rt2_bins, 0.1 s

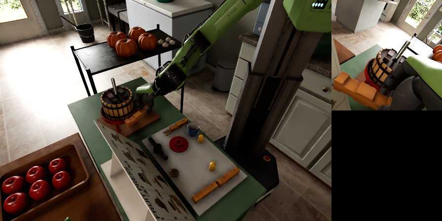R 403 -544 249, 6 -11 -99, -48 -88 7, 16, tips 15 30 124, 24 61 126, 6 61 125, -10 43 56. Base. Camera 926 -301 771, -70 -21 -68, -27 96 -2

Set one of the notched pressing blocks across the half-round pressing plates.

0 128 128 127 128 128 128 251 128 128 128 128 128 128 128 128 128 128 128 128 128 128 117
